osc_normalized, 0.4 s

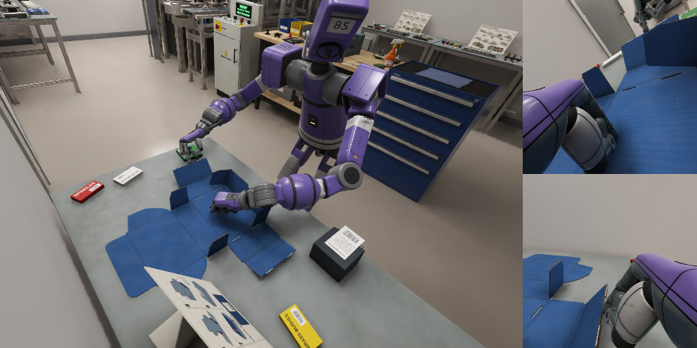R 531 -259 70, 42 44 -80, 90 -32 30, 0, tips 21 44 80, 17 49 125, 6 43 75, -10 40 66. L 606 -2 15, 13 -27 -95, -41 86 -30, 0, tips 21 -44 80, 17 -50 125, 6 -44 74, -10 -40 67. Base. Camera 1041 477 739, -63 -45 -63, -65 76 10

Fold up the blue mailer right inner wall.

[-0.026, -0.170, -0.120, 0.007, 0.002, -0.004, 1.00, 0.000, 0.000, 0.000, -0.001, -0.023, -0.006, 0.000, 0.000, 0.000, 0.000, 0.000, 0.000, 0.000, 0.000, 0.000, 0.000, 0.000, 0.000, 1.00, 0.000, 0.000, 0.000, 0.000, 0.009, 0.000, 0.000, 0.000, 0.000, 0.000, 0.000, 0.000, 0.000, 0.000, 0.000]
